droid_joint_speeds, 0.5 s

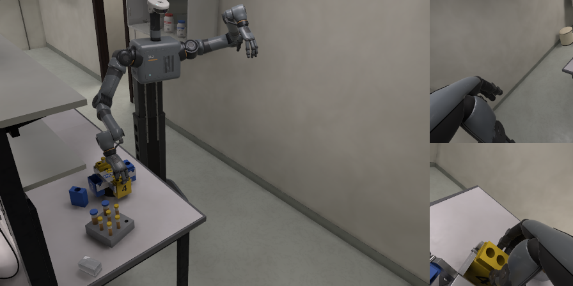R joints 17 38 -4 73 49 -54 -17, 620 -448 125, 0 0 -100, 98 21 0, 33, tips 17 21 123, 26 70 125, 6 70 124, -14 43 57. L joints 54 93 -9 114 93 -96 39, 504 336 658, 0 0 -100, -100 0 0, 96, tips 17 13 122, 29 -106 123, 6 -107 125, -18 -107 121. Torso joints 916. Base. Camera 2027 -830 1238, -71 47 -53, 52 85 6

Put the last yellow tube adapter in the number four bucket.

[-0.02, 0.04, 0.03, 0.10, 0.00, -0.07, 0.05, 0.58, -0.002, -0.031, 0.004, 0.000, 0.019, 0.002, 0.000, 0.018, 0.002, 0.000, 0.000, 0.000, -0.02, 0.01, 0.02, 0.00, 0.01, 0.01, 0.00, 0.00, 0.000, 0.000, 0.000, 0.000, 0.000, 0.000, 0.000, 0.000, 0.000, 0.000, 0.000, 0.000, 0.000, 0.000, 0.000, 0.000]
